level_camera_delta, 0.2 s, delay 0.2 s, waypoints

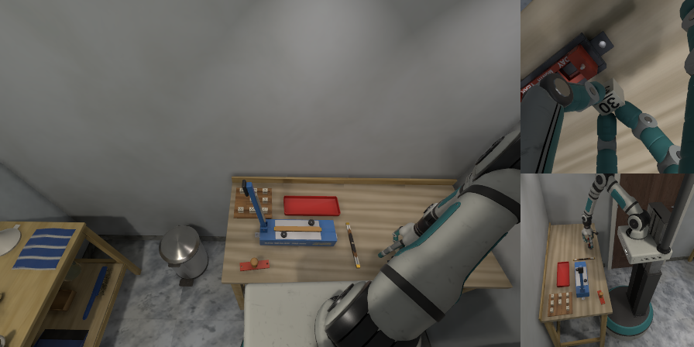R 550 907 356, 0 100 0, 1 0 100, 15, tips 0 -17 146, 89 -29 145, 9 12 145, -9 12 146, -89 -29 146. Base. Camera 1004, 0 78 62, 100 0 0

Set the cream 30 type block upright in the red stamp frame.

R529510481500500499486t500515491i500500500m499489494r501488494l500500500 B500500500
